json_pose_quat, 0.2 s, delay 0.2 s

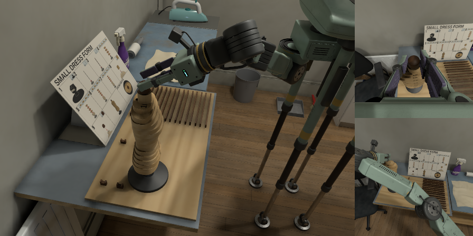R 745 506 390, 82 -14 -55, -17 -99 -1, 29. Base. Camera 643 1059 756, 3 -76 -65, -100 -8 4
{"arm": {"position": [0.745, 0.506, 0.390], "rotation": [0.037, 0.876, -0.078, 0.474], "gripper": 0.029}, "base": [0.000, 0.000, 0.000]}

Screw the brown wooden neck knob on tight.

{"arm": {"position": [0.747, 0.505, 0.388], "rotation": [0.039, 0.878, -0.077, 0.471], "gripper": 0.044}}
